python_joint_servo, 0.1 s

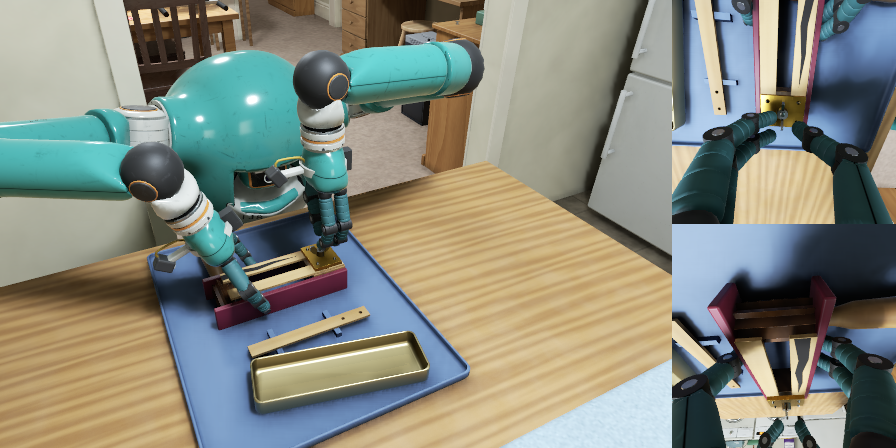R joints 135 90 -85 117 -59 69 57, 480 -164 34, 2 43 -90, -100 7 1, 72, tips 0 -48 146, 12 40 146, -12 40 146. L joints 146 39 -77 85 -68 97 -103, 488 -45 91, -1 -1 -100, -100 4 1, 16, tips 0 17 146, 12 -16 147, -12 -16 147. Torso joints 237. Base. Camera 1054 -324 531, -73 39 -56, 48 88 -1
right.servo_j([2.357, 1.576, -1.475, 2.037, -1.025, 1.208, 0.998])
right.gripper.move(0.072)
right.move_thumb(0.000, -0.048, 0.146)
right.move_index(0.012, 0.040, 0.146)
right.move_middle(-0.012, 0.040, 0.146)
left.servo_j([2.555, 0.675, -1.348, 1.478, -1.178, 1.698, -1.790])
left.gripper.move(0.016)
left.move_thumb(0.000, 0.017, 0.146)
left.move_index(0.012, -0.016, 0.147)
left.move_middle(-0.012, -0.016, 0.147)
torso.move(0.237)
base.move(0.000, 0.000, 0.000)

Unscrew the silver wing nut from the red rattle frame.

right.servo_j([2.353, 1.575, -1.478, 2.039, -1.030, 1.203, 0.999])
right.gripper.move(0.057)
right.move_thumb(0.000, -0.017, 0.141)
right.move_index(0.012, 0.015, 0.142)
right.move_middle(-0.012, 0.015, 0.142)
left.servo_j([2.542, 0.662, -1.353, 1.483, -1.192, 1.681, -1.779])
